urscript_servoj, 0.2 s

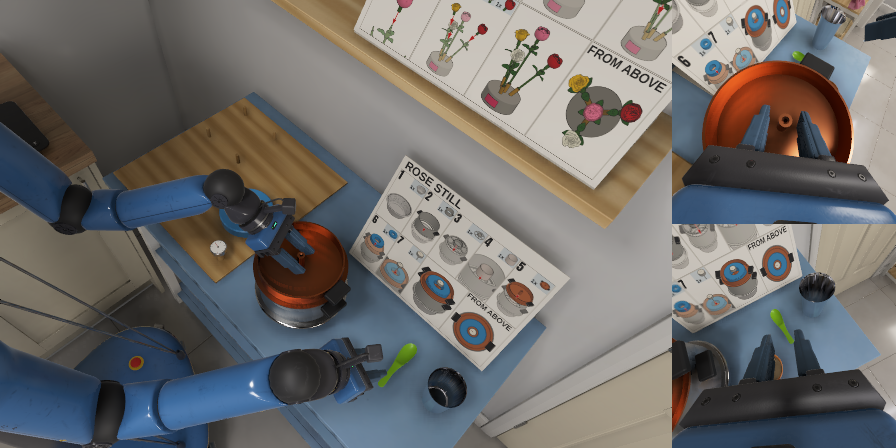R joints 18 9 106 14 -73 162, 612 -340 185, 69 1 -72, 1 -100 0, 30. L joints -25 14 98 16 -69 158, 580 -79 181, 49 -51 -70, -72 -69 0, 40. Torso joints 754. Base. Camera 389 -522 1050, 28 47 -83, 90 -42 6
servoj([0.3211, 0.1614, 1.8461, 0.2359, -1.2806, 2.8312]) # right
rq_move(174) # right
servoj([-0.4331, 0.2387, 1.7126, 0.2806, -1.2109, 2.7655]) # left
rq_move(147) # left
set_torso([0.754])
set_base([0.000, 0.000, 0.0000])

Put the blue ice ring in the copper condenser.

set_base([0.000, 0.000, 0.0002])
